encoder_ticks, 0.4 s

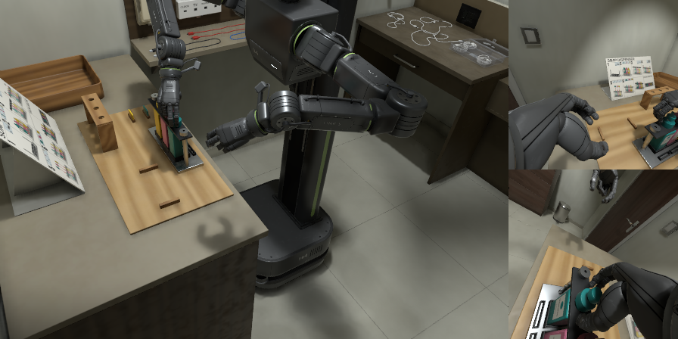R joints 115 21 -125 112 78 -26 39, 460 35 965, 0 0 -100, 49 87 0, 44, tips 13 11 104, 20 67 105, 5 68 105, -8 34 55, -18 33 50. L joints 122 97 -118 122 105 -45 34, 441 296 1060, 0 -65 -76, -100 -1 0, 36, tips 12 -15 104, 20 -63 106, 5 -63 106, -9 -34 56, -18 -33 50. Torso joints 717. Base. Camera 818 1045 1698, -41 -63 -66, -86 51 4
3360,2288,621,3319,2938,1755,2493,44,13,11,104,20,67,105,5,68,105,-8,34,55,-18,33,50,3439,3154,708,3436,3248,1535,2440,36,12,-15,104,20,-63,106,5,-63,106,-9,-34,56,-18,-33,50,717,0,0,2048

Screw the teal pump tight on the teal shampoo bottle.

3357,2286,621,3316,2942,1756,2494,41,13,14,104,20,65,106,5,65,105,-8,33,55,-17,33,50,3439,3154,708,3436,3248,1535,2440,36,13,-14,105,20,-63,106,5,-64,105,-9,-34,56,-18,-33,50,717,0,0,2048
